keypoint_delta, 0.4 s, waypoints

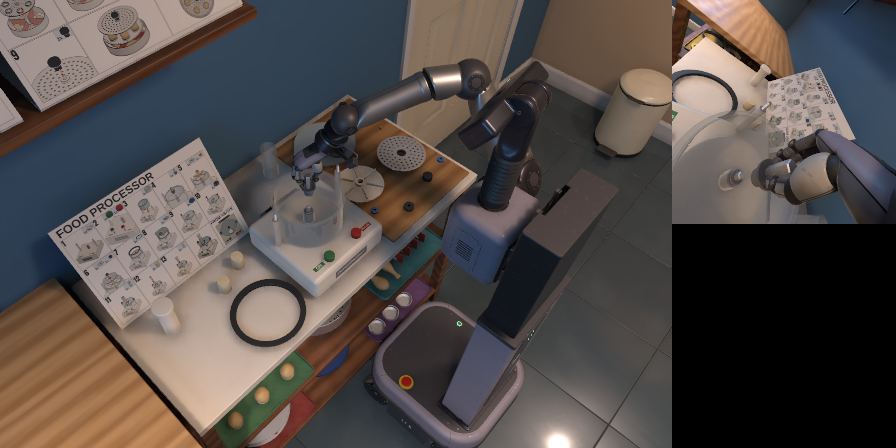R -67 1035 916, 0 100 0, -98 0 -19, 9, tips 13 27 105, 20 49 105, 6 48 106, -8 36 47. Base. Camera 1257, 0 80 61, 100 0 0

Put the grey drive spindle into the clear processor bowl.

R498533488492500498510500498t501514496i499493498m499493497r500499501
